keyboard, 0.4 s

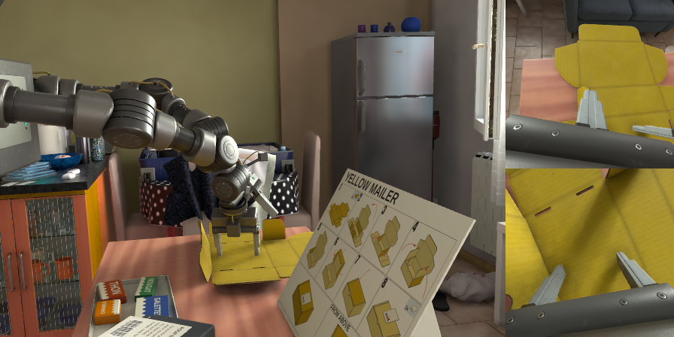R -52 403 1268, 3 93 37, 100 0 -9, 85. L 44 334 1384, 65 76 -8, -15 2 -99, 0. Base. Camera 420, -1 15 99, 100 4 0

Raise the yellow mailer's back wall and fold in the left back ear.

L> d3 r14 w14 k1 q12 l2
